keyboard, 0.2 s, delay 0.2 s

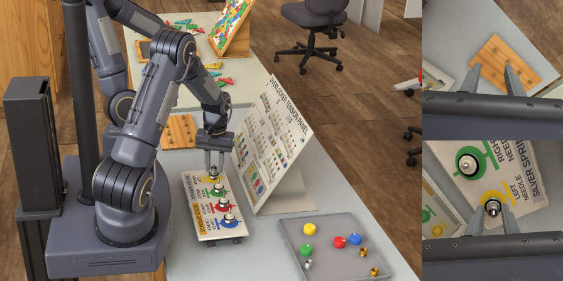R 23 910 1459, 0 100 0, -98 0 21, 28. L -129 798 1697, 0 100 0, -74 0 67, 39. Base. Camera 1839, 1 49 87, 100 -1 0

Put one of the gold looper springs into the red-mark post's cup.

R> d1 r19 s2 e2 x1
